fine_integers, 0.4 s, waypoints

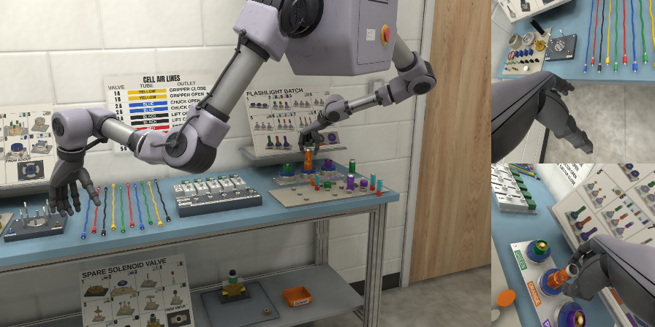R 346 -474 983, -1 -1 -100, 100 -3 -1, 21, tips 15 21 124, 23 71 125, 5 43 74, -11 40 66, -27 38 60. L 491 450 1021, -37 -5 -93, -93 -7 37, 96, tips 15 12 123, 26 -105 124, 5 -106 125, -16 -106 122, -40 -102 103. Base. Camera -441 945 1402, 60 -75 -28, -79 -61 -3
34568,-47358,98270,-22526,-21896,142,2069,1499,2138,12413,2261,7070,12518,500,4345,7408,-1131,4012,6604,-2704,3759,5950,49142,45048,102112,20814,-19164,-3488,9600,1502,1198,12309,2592,-10543,12443,500,-10620,12530,-1612,-10634,12168,-3972,-10203,10318,0,0,0

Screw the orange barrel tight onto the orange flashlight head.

34843,-47344,98292,-14626,-27807,21,2074,1512,2092,12413,2205,7081,12515,500,4353,7384,-1133,4014,6628,-2704,3754,5968,49164,45099,102142,20829,-19173,-3488,9600,1501,1198,12309,2592,-10543,12443,500,-10620,12530,-1612,-10634,12168,-3972,-10203,10318,-4,13,1
